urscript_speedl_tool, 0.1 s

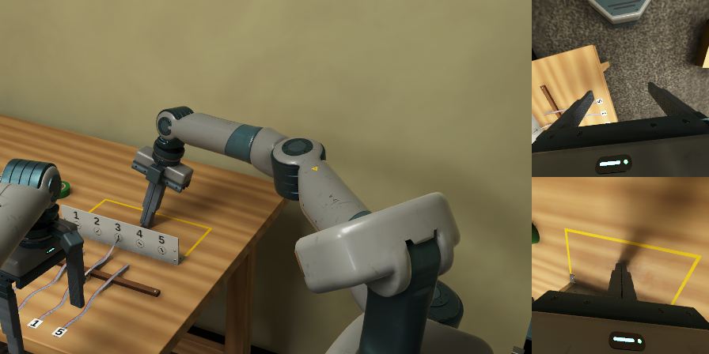R -233 859 1360, -28 96 0, 89 26 -37, 0. L -316 757 867, 0 100 0, -46 0 -89, 128. Camera 879, 3 47 88, 100 -5 0

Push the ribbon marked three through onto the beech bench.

speedl(in_tool([0.004, 0.000, 0.001, 0.00, 0.00, 0.00]), a=5) # right
rq_move(255) # right
speedl(in_tool([0.000, 0.000, 0.000, 0.00, 0.00, 0.00]), a=5) # left
rq_move(0) # left
